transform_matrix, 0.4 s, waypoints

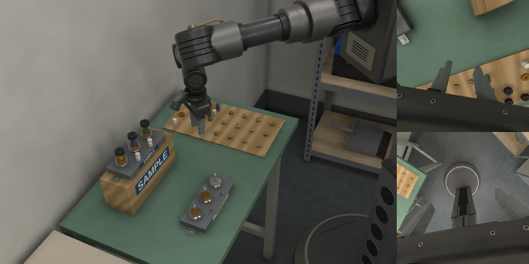R 306 -81 478, 0 0 -100, 0 -100 0, 110. L 283 586 110, 1 0 -100, 99 11 1, 39. Base. Camera -889 999 1125, 72 -26 -64, -37 -93 -5
right matrix: 1.000 0.000 0.000 0.306 0.000 -1.000 0.000 -0.081 0.000 0.000 -1.000 0.478; gripper: 0.110
left matrix: -0.108 0.994 0.006 0.283 0.994 0.108 -0.004 0.586 -0.004 0.005 -1.000 0.110; gripper: 0.039
base: 0.000 0.000 0.000

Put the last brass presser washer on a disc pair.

right matrix: 1.000 0.001 0.000 0.305 0.001 -1.000 0.000 -0.081 0.000 0.000 -1.000 0.478
left matrix: -0.107 0.994 0.006 0.452 0.994 0.107 -0.002 0.572 -0.003 0.006 -1.000 0.102
